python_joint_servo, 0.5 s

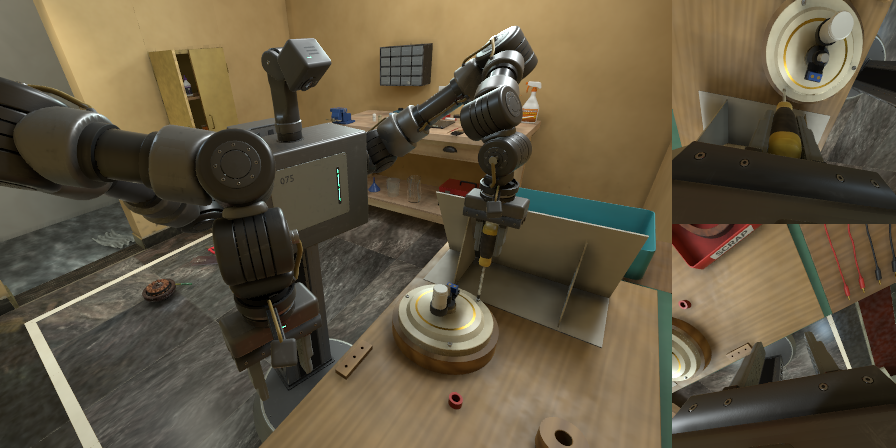R joints 135 33 -126 111 -69 31 -18, 489 -272 247, 1 0 -100, 0 -100 0, 56. L joints 134 29 -125 117 -64 29 -83, 466 233 227, -1 1 -100, -97 -25 0, 29. Torso joints 689. Base. Camera 783 -356 634, -74 47 -48, 57 82 -7
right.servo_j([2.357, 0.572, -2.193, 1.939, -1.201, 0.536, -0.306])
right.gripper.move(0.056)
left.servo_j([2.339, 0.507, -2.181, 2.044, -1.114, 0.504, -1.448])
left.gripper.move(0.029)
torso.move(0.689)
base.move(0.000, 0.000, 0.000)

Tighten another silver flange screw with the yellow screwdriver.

right.servo_j([2.357, 0.570, -2.193, 1.936, -1.201, 0.537, -0.308])
left.servo_j([2.328, 0.512, -2.183, 2.036, -1.106, 0.493, -2.477])
left.gripper.move(0.000)
